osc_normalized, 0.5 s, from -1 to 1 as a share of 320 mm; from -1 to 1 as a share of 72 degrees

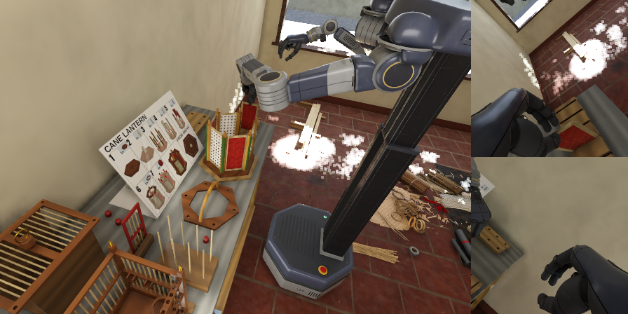R 417 -351 337, 35 6 -93, 91 20 36, 19, tips 15 30 124, 24 64 126, 7 64 125, -10 40 66, -22 39 59. L 506 -95 191, 0 -1 -100, -1 100 0, 8, tips 15 -35 124, 24 -58 125, 6 -57 126, -10 -40 66, -22 -39 59. Base. Camera 307 938 735, 17 -74 -65, -95 -30 9

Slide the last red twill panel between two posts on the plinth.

[0.000, 0.000, 0.000, 0.000, 0.000, 0.000, 0.60, 0.000, 0.000, 0.000, 0.000, 0.000, 0.000, 0.000, 0.000, 0.000, 0.000, 0.000, 0.000, 0.000, 0.000, 0.000, -0.001, -0.001, -0.043, 0.000, 0.000, 0.000, 1.00, 0.001, -0.014, 0.000, 0.001, 0.013, -0.002, 0.000, 0.013, -0.001, 0.000, 0.000, 0.000, 0.000, 0.000, 0.000, 0.000, 0.000, 0.000]
